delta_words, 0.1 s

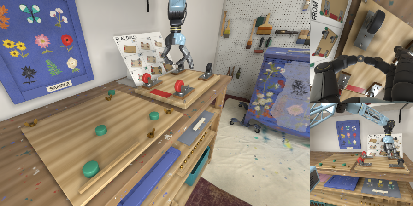R 113 225 886, 0 100 0, 96 0 -27, 16, tips 0 -22 158, 30 100 174, 0 17 160, -30 101 174. Base. Camera 321, -2 48 88, 100 4 0

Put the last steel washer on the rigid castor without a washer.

R right 8 down 17 away 14 tipaway 1 cw 1 close 15t500503499i500500500m500495498r500500500 B500500500
